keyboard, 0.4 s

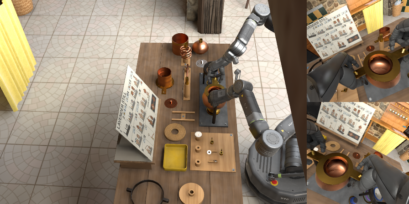R 260 1456 1420, -4 97 -25, -100 -3 8, 25, tips 15 19 124, 15 74 125, 6 44 75, -10 40 66, -22 39 60. L 249 1457 1267, -2 96 27, 100 4 -7, 25, tips 15 -19 125, 15 -75 126, 6 -44 76, -10 -40 66, -22 -39 59. Base. Camera 1636, -4 75 66, 100 5 0

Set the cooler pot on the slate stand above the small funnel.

R> d29 r48 w8 x1 middle 1 0 -1 L> a7 r38 w23 k2 e7 j1 middle 0 0 -1
